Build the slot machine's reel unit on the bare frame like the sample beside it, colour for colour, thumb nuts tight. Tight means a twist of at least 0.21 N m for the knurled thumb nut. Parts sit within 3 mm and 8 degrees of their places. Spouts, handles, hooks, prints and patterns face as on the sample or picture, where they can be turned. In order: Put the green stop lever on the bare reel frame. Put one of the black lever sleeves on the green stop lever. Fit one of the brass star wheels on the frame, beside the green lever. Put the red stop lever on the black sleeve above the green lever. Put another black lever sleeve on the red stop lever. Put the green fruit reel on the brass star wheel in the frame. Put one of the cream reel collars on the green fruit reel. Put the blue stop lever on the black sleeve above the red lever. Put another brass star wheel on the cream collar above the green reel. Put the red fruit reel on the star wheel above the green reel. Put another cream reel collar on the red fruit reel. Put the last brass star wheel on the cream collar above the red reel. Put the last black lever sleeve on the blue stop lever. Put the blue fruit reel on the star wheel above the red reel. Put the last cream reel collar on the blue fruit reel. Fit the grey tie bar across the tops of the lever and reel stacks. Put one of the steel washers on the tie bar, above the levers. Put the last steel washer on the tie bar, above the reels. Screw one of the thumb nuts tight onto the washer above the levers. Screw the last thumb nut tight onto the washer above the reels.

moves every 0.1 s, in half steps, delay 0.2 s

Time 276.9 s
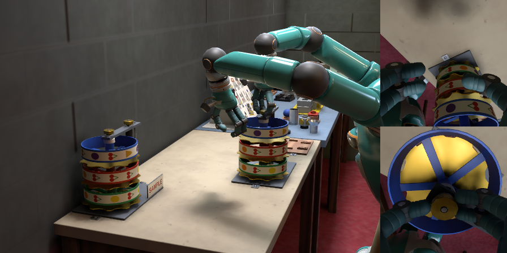C514 R560596659500600499458501591026t500477630i512520631m488520631e607541716 L528601616521597515441500581040t500529630i512472631m488472631e574552559

R500500500500394500500e490518507
R498502501500396500500
R500500500500396500500
R500502500500394500500e492518506
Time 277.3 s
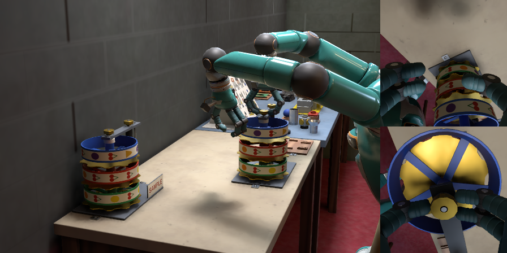C514 R560596659501600499410501544026t500477630i512520631m488521630e606544717 L529601616521597515441500581040t500529630i512472631m488472631e574552559

R501500502500394500500
R500500500500396500500
R498500501500396500500e494514502
R500500500500394500500
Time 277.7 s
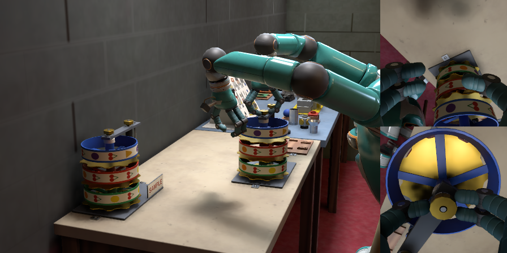C514 R560596659500600499409500460027t500477630i512520631m488521630e603549718 L529601616521597515441500581040t500529630i512472631m488472631e574552559

R500500500500394500500i500501500
R500500500500394500500e493514500
R498500501500396500500
R500500500500396500500m500501500
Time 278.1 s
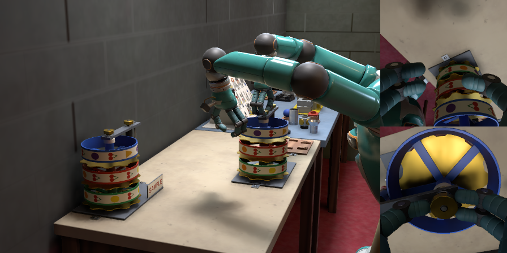C514 R560596659500600499455500411027t500477630i512521631m488521630e602551719 L529601616521597515441500581040t500529630i512472631m488472631e574552559

R500502500500396500500e494514499
R500500500500394500500
R500500500500394500500
R499500498500396500500e498506497
